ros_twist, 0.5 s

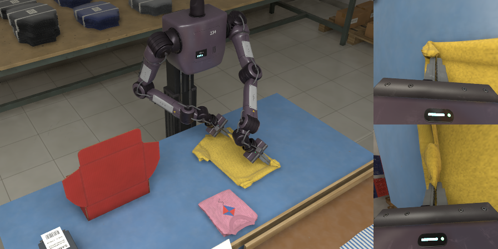R 311 24 34, 26 65 -72, 0 -74 -67, 4. L 581 49 28, 38 57 -73, 0 -79 -61, 2. Base. Camera 1588 -1091 1350, -67 45 -60, 56 83 -1

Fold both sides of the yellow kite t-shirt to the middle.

right_twist: {linear: {x: 0.000, y: -0.003, z: -0.007}, angular: {x: 0.00, y: 0.00, z: 0.00}}
right_gripper: {position: 0.003}
left_twist: {linear: {x: 0.001, y: -0.019, z: -0.005}, angular: {x: 0.00, y: 0.00, z: 0.00}}
left_gripper: {position: 0.000}
cmd_vel: {linear: {x: 0.000, y: 0.000}, angular: {z: 0.000}}
